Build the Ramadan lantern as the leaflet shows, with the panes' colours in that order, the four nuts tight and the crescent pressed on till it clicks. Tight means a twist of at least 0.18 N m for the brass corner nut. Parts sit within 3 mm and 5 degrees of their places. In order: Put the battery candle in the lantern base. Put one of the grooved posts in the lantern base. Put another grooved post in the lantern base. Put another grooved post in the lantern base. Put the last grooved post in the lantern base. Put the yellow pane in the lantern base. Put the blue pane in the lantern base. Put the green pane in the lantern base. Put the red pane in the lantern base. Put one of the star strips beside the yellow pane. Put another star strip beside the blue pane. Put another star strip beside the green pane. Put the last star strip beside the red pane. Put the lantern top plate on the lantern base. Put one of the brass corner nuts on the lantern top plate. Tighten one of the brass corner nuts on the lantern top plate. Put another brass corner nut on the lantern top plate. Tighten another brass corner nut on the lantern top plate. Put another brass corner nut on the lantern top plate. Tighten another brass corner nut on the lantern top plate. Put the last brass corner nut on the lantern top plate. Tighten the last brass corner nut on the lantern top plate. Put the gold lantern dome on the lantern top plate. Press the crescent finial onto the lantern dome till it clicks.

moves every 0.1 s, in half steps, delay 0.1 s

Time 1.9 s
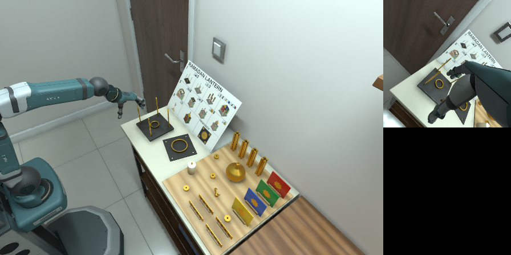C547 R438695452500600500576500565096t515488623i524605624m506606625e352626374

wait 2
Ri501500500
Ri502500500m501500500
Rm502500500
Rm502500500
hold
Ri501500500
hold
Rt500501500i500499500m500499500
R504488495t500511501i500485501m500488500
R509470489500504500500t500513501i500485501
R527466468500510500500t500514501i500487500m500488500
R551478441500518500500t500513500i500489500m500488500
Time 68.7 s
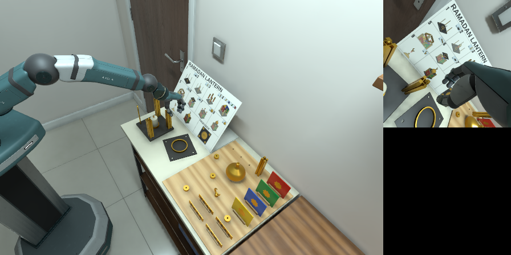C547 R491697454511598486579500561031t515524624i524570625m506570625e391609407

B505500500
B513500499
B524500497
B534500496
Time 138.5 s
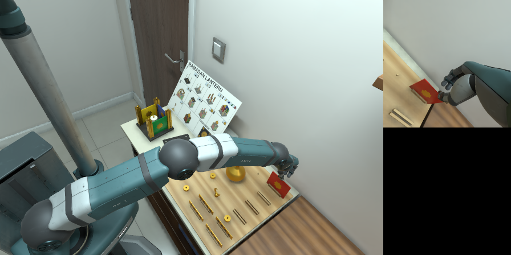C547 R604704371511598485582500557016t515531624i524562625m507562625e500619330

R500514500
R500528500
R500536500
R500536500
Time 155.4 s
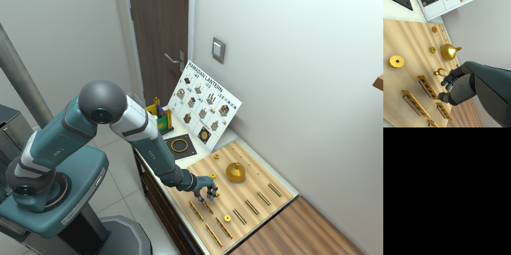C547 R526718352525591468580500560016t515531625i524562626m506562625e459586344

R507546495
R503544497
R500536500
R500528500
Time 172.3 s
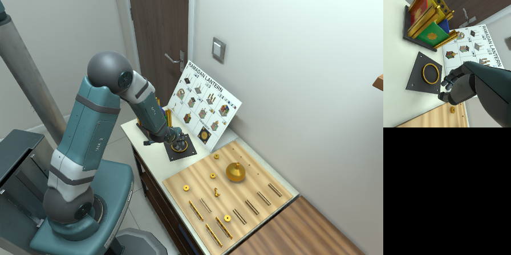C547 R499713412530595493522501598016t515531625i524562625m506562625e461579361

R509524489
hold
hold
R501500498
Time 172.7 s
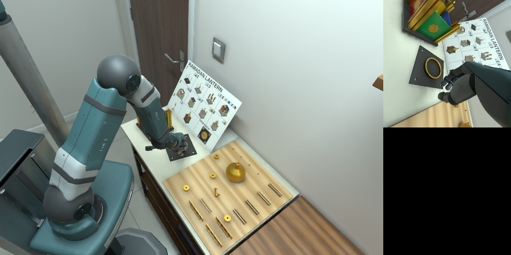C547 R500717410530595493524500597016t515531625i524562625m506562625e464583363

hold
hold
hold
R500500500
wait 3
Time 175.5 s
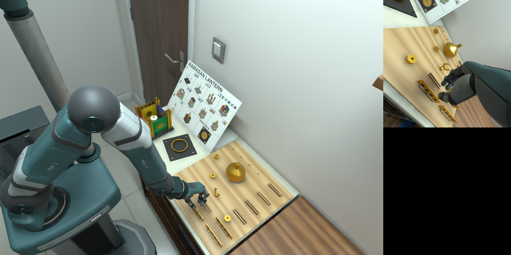C547 R516718347518595475582500557016t515531625i524562625m506562625e458583335

hold
hold
hold
R501516493500502500500
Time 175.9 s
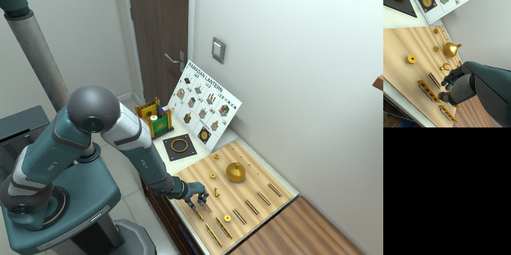C547 R516718347518595475582500557016t515531625i524562625m506562625e458583335

R503532487
R504544490500502500500
R501544496
R498538499
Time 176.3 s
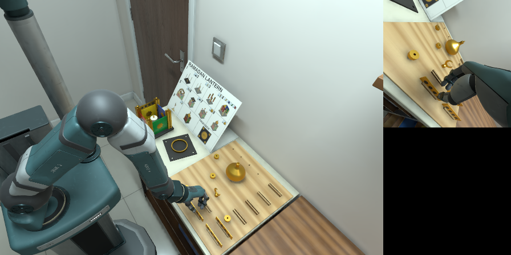C547 R516723345517595474583500556016t515531625i524562625m506562625e462587335

R500530500
R500516500
hold
hold
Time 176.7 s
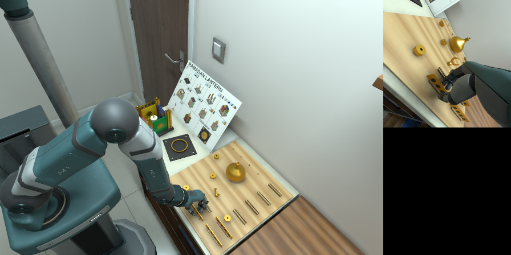C547 R516729345517595474583500556016t515531625i524562625m506562625e466592336

hold
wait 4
Rt500506500i500495500m500495500
R499500502
Rt500506500i500495500m500495500
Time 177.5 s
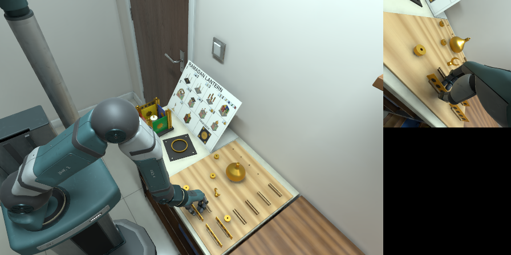C547 R516729345518595474583500556011t515534625i524560625m506560625e466592336

Rt500506500i500495500m500495500
Rt500505500i500495500m500495500
Rt500505500i500495500m500495500
R498490499t500504498i500499499m500499499
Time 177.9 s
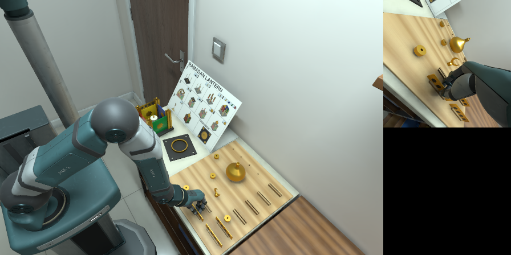C547 R516729346518595474583500556000t515539625i524555626m506555626e466592336

R498476499t501508497i499498499m500498498
R502460501t501512495i499496498m499496497
R503450505t501512496m499495497
R513440519499496502500i499494498
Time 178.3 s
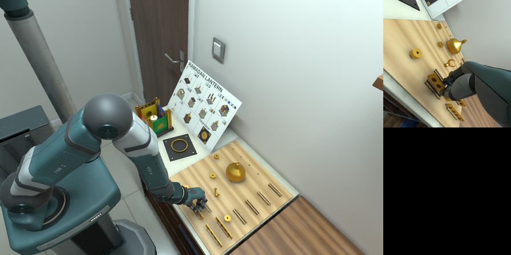C547 R516724346518595475583500556000t515541624i524555626m506555625e463589335

R527434539497490503500
R539430555496486505500
R544430565495484506500
R546428569495484506500
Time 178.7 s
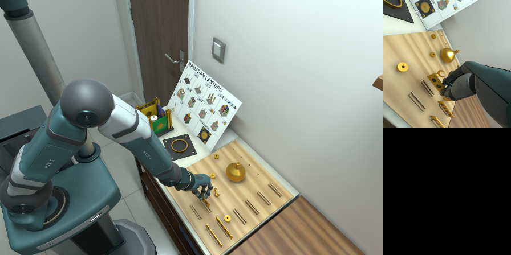C547 R522710354517595474579503562000t515541624i524554626m506555625e455581336

R545428570496486505500
R545430570496486505500
R545430570496486505500
R545432570496488505500
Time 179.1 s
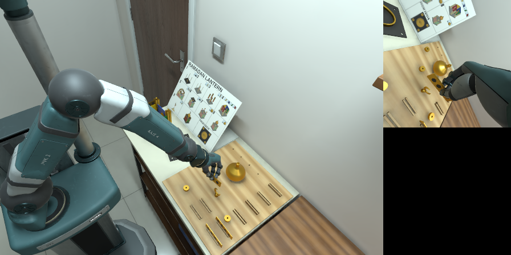C547 R531696368516595472571508570000t515541624i524554626m506555625e450577339

R543436566496488505500
R534460553497490503500
R522494535499494502500
R511516518
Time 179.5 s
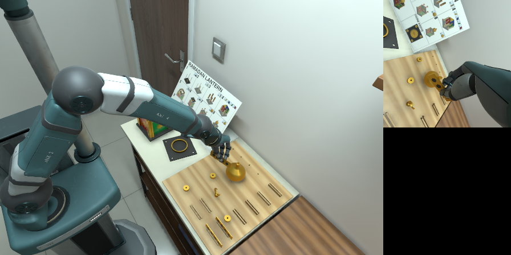C547 R539686380516594471565512575000t515541624i524554626m506555625e449578343

hold
R499504502
hold
hold
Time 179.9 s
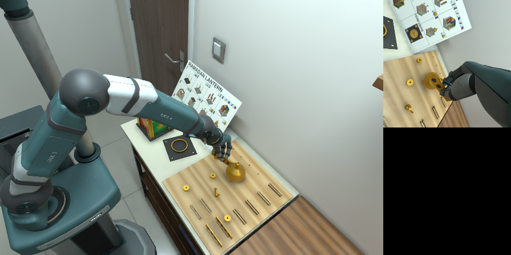C547 R540688381516594471565512575000t515541624i524554626m506555625e451580344

B498500500
B493500499
B485500497
B477500495
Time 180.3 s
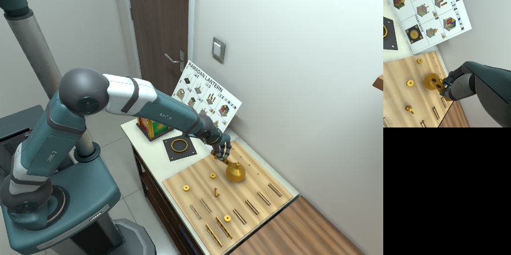C547 R539688382516595472565512575000t515541624i524554626m506555625e451580345

B469500493
B462500491
B455501489
B448501488
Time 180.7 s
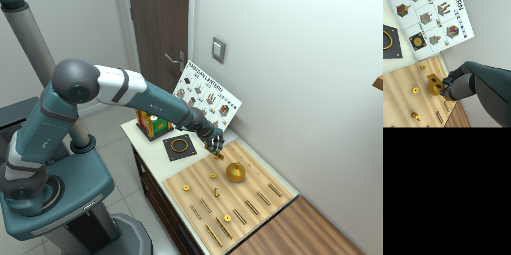C547 R532688390515595471567512574000t515541624i524554626m506555625e444580354

B442501488
B438501489
B433501487
B429501486
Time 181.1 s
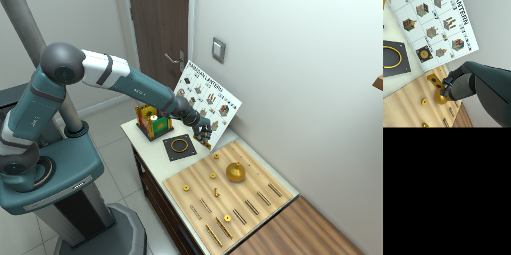C547 R520688404514595471569512571000t515541624i524554626m506555625e431580370

B427501486
B425501485
Ri498494497m500496498 B423501485
B423501484
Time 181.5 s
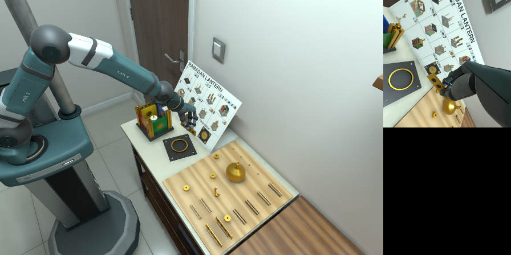C547 R506688423513595470572512568000t515541624i524554625m506555625e415580393

B424501485
B427501485
B428501485
B432501486
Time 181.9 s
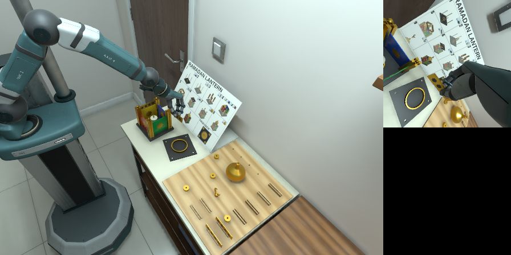C547 R491688443512594469575512565000t515541624i524554625m506555625e400580417

B437501488
B442501489
B448501490
B454501491
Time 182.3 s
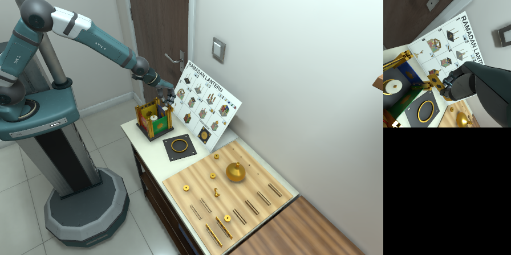C547 R480688460511594469578512562000t515541624i524554625m506555625e388580438

B461500493
B467500494
B475500495
B483500496
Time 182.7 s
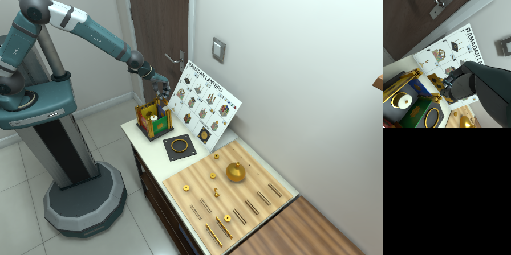C547 R474688471510594469579512560000t515541624i524554625m506555625e380580452

hold
hold
hold
hold
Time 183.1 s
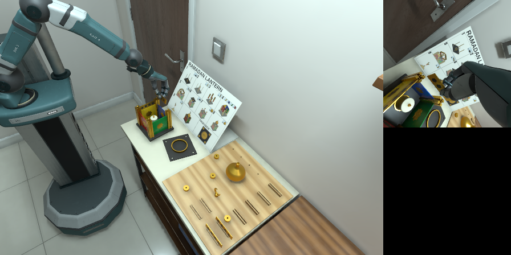C547 R473688473510595469579512560000t515541624i524554625m506555625e378580455

hold
R503516497500498494500
R505534491499498489500
R502538491500498487500
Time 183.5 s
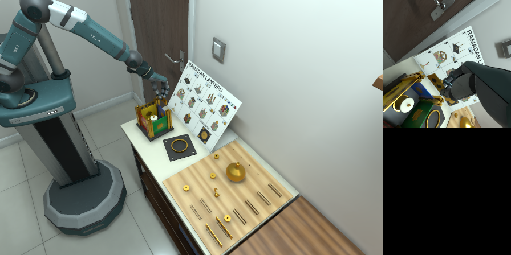C547 R473690473512594469579510561000t515541624i524554625m506555625e379580455

R498532496500498487500
R497522500
R497514500501500496500
R497506503
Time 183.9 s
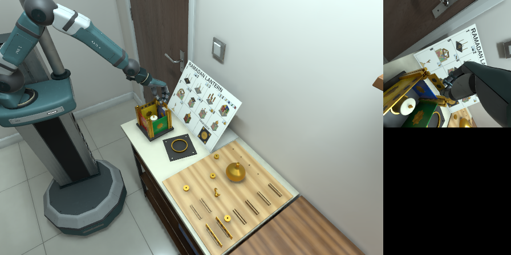C547 R474696472519593469579504561000t515541624i523554625m506555625e381582455

R496504505
R499502504500500506500
R502504501498500511500
R506506500497500519500
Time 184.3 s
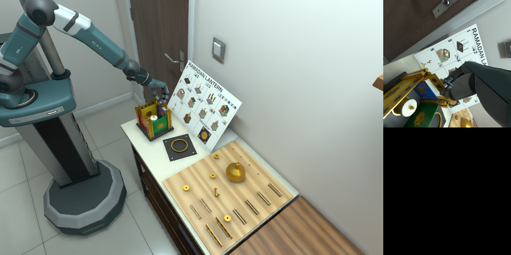C547 R474697472517594469579505561000t515541624i523554625m506555625e382583456

R506508500496500520500
R504506501
R502502501499500504500
R500498500
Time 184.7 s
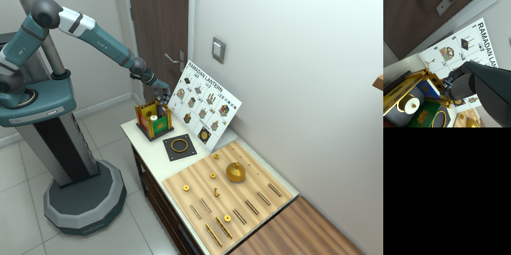C547 R474698473508594467578515561000t515541624i523554625m506555625e384585456

hold
R498500499
R497506497
R495514496
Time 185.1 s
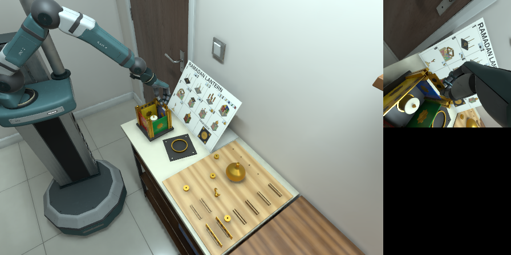C547 R474698472508594467578515561000t515541624i523554625m506555625e384586456

R495520496
R498520496
R498518499
R500514500
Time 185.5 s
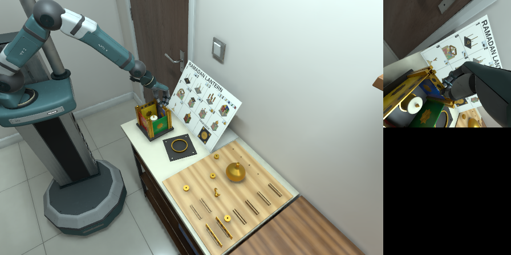C547 R474702472508594467578515561000t515541624i524555625m506555625e386587456

R500508500
hold
hold
Rt500505498i499497499m500498499
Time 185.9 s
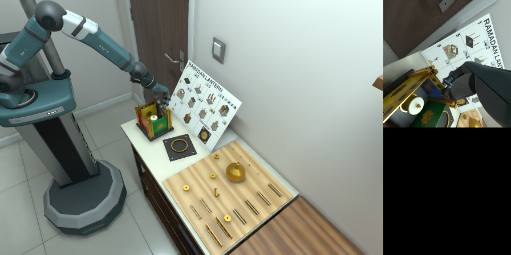C547 R474703472508594467578515561000t515541624i524555625m506555625e387588456

R500500500t500499500i500499500m500499500
R498498499t500498500i500502500m500502500
R498494499t500496500i500504500m500504500
R498480499t500491500i500508500m500508500
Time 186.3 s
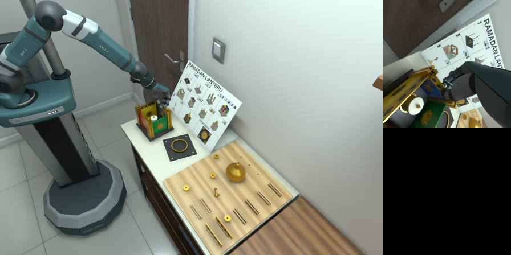C547 R474703472508594467578515561002t515539624i524557625m506556625e386588456

R500464500t500492500i500508500m500508500
R497452500502498489500t500495500i500503500m500503500
R496450499502496476500
R493456499502494473500
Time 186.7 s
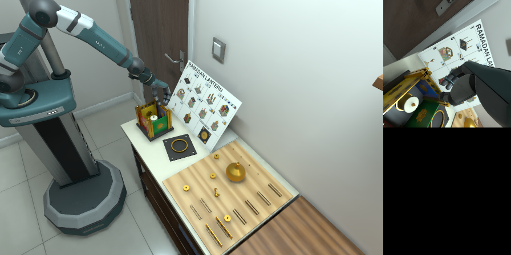C547 R474696472513594468578511562017t515532624i524563625m506563625e383584456

R496468499501496477500
R498484499500498487500
hold
hold
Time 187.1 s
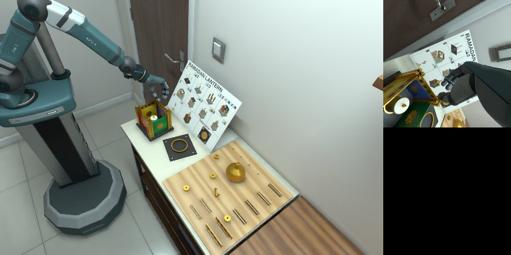C547 R473690472526591469577500563016t515531624i523563625m506562625e378579455

hold
B504500500
B511500500
B519500501
B527500501
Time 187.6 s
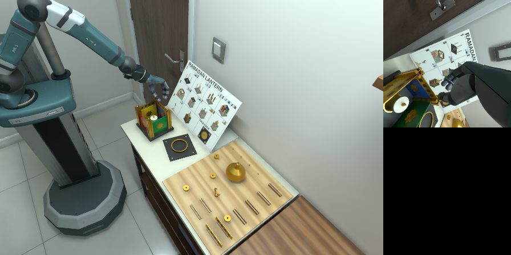C547 R474690470526591469577500563016t515531624i523563625m506562625e378579453

B535500501
B543500500
B550500500
B556500500
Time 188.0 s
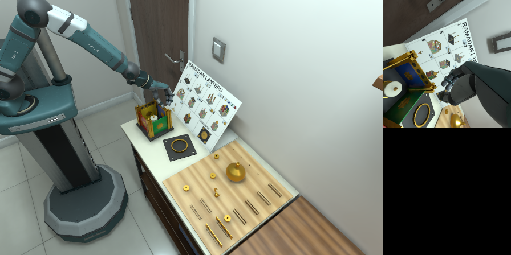C547 R480690458526591469577500563016t515531624i523563625m506562625e384579441

B561500501
B565500501
B570500501
B573500500
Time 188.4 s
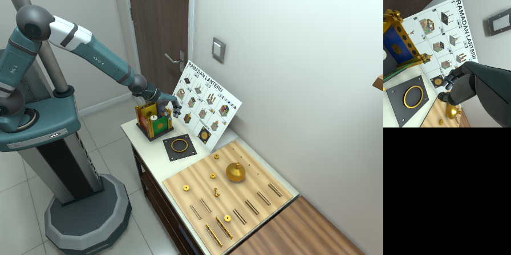C547 R490690436526591469577500564016t515531624i523563625m506562625e394579419

B575500500
B576500500
B577500500
B576500500
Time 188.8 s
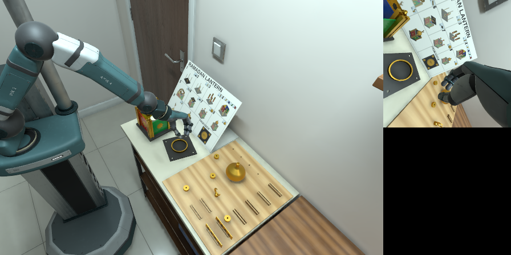C547 R503690409526591469577500564016t515531624i523563625m506562625e407579392

B573500500
R499498502 B571500501
B568500501
B564500501
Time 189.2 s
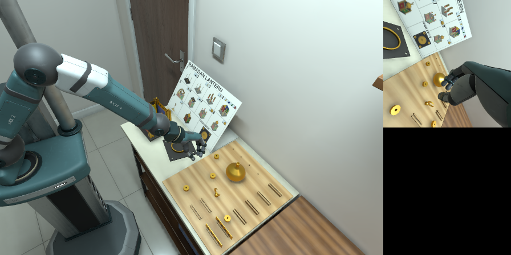C547 R516690381526591469577500564016t515531624i523563625m506562625e420579364

B559500500
B553500500
B547500500
B539500500
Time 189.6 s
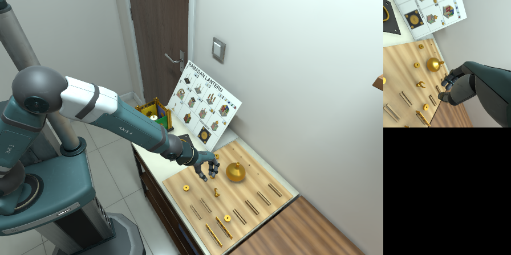C547 R526690359526592469577500564016t515531624i523563625m506562625e430579342

B532500500
B524500500
B516500500
hold
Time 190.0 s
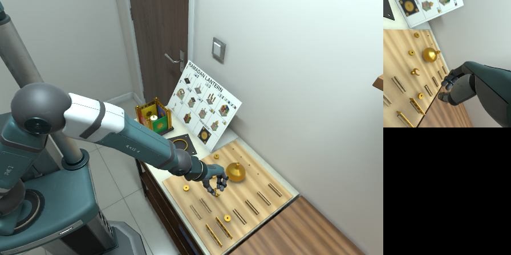C547 R532690347526592469577500564016t515531624i523563625m506562625e436579329

hold
hold
hold
hold
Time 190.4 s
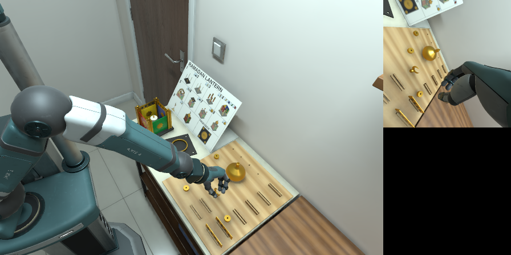C547 R533690346526591469577500564016t515531624i523563625m506562625e437579328

hold
hold
R504494493500502500500
R510496482500504500500
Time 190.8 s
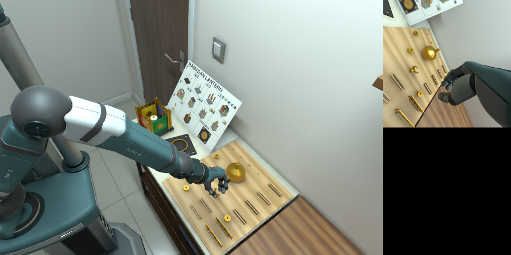C547 R533690345526591469577500564016t515531624i523563625m506562625e437579328

R517526468500506500500
R524564457500508500500
R529588451500510500500
R532594448500510500500
